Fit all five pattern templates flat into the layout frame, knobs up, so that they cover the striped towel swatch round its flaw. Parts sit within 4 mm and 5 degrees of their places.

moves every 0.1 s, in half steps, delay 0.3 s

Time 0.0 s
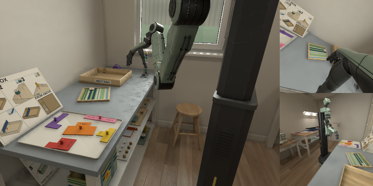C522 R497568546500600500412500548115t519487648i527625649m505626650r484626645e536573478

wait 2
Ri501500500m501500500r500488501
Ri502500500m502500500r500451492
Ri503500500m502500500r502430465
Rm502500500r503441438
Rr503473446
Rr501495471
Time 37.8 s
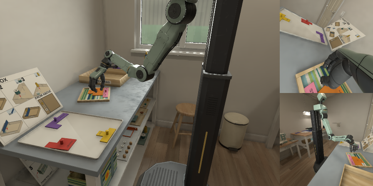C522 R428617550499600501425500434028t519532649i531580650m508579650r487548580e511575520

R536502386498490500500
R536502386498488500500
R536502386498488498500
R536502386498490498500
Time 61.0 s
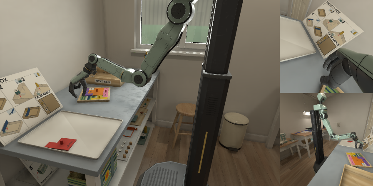C522 R401617523500600503405501470028t519533649i531580650m508580650r487548579e506578504

R514502379498476498500
R512500379498476500500
R514500381498478500500
R514500381498478500500
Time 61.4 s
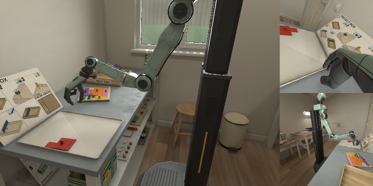C522 R405618496500600502411501455028t519533649i531580650m508580650r487548579e510582495

R514500379498478500500
R514500379496478500500
R512500381496478500500
R512500381498478500500
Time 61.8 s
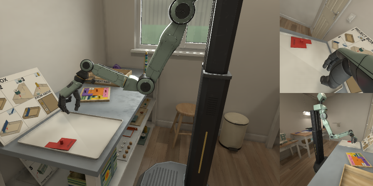C522 R408618470500600502420501440028t519533649i531580650m508580650r487548579e512583487

R514504383498478500500
R513508389498478500500
R510514406498482500500
R507518428496488500500
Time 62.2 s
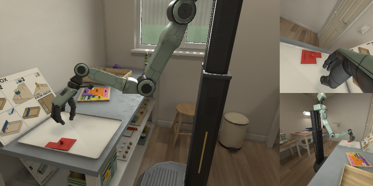C522 R411618443500600501431501427028t519533649i531580650m508580650r487548579e510582479

R505518456496492500500
R501514480
R498508496
R500506500
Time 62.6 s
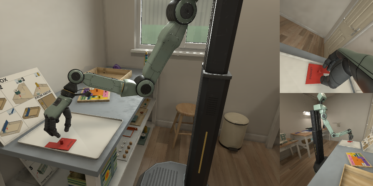C522 R413621422500600501442501419028t519533649i531580650m508580650r487548579e508580473

hold
hold
hold
R500506502
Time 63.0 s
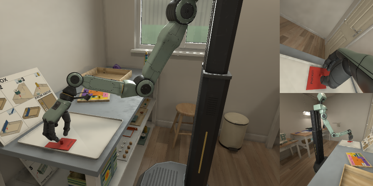C522 R413623419500600500443500418028t519533649i531580650m508580650r487548579e508580472

R500516502t500501500i500497500m500498500
R500526500t500505500i500494500m500495500
R500528500i500494500m500495500
R502526500t500505500i500494500m500494500
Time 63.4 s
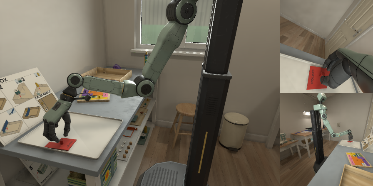C522 R414624419500600500443500418028t519533649i531579650m508580650r487548579e508580472

R500518500t500504500i500494500m500494500
R500510500t500504500i500494500m500494500
Rt500504500i500494500m500494500
Rt500505500i500493500m500494500
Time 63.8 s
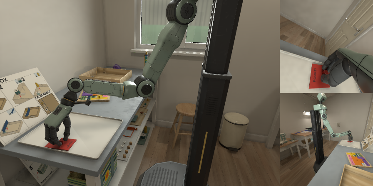C522 R414630419500600500443500418016t520538649i531572650m508574650r487548579e508580472

Rt500505500m500499500
Rt500503499i500498499m500498499
Rt500507498i499497498m500496498r500500499
Rt501511496i498495497m499494497r500500496
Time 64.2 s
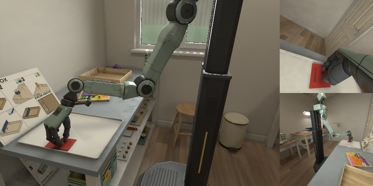C522 R413630419500600500443500418006t520541649i531565651m508568651r487548579e508580472

Rt501512496m499493497
R500498500t501512496i499494498m499493497r500500496
R500490500r500500497
R500472500m500493497r500500497
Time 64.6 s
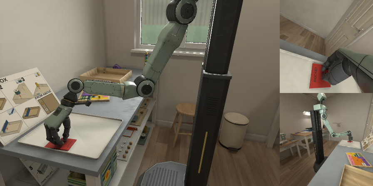C522 R414630419500600500443500418004t520543649i531564650m508567650r487548577e508580472

R500456500r500501497
R500454500
R500460500r500501497
R500476500
